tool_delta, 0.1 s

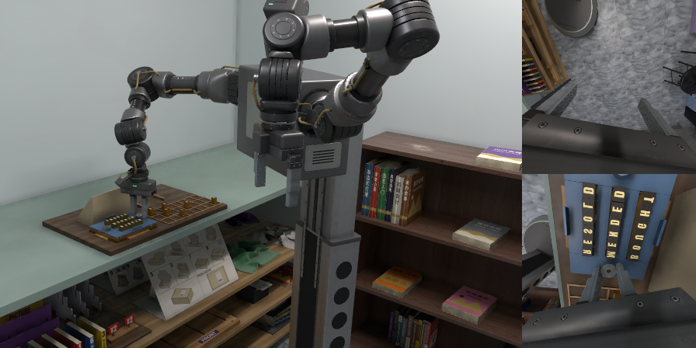R -387 706 1761, 0 100 0, -96 0 29, 26. L 39 341 995, 0 100 0, 47 0 -88, 110. Base. Camera 762, 1 30 95, 100 -4 0

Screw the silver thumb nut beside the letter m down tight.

R500500500500500562497 L500500500 B500500500
